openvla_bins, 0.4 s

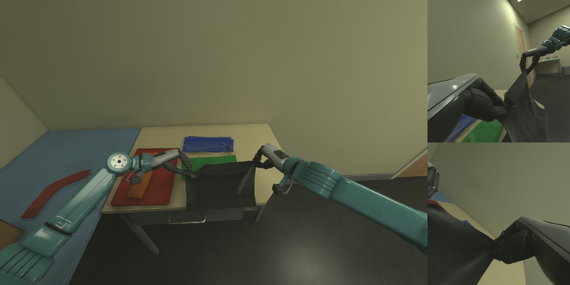R 158 74 575, -28 41 87, -22 -91 35, 0, tips 16 41 125, 23 51 126, 4 48 126. L -91 104 573, 67 61 43, -56 79 -26, 0, tips 14 -39 125, 19 -51 126, 4 -49 126. Base. Head 0 41. Camera 1447, 0 -75 -66

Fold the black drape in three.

126 126 148 130 129 129 1 128 128 128 128 128 128 128 128 128 126 126 148 128 128 128 0 128 128 128 128 128 128 128 128 128 128 128 128 128 128
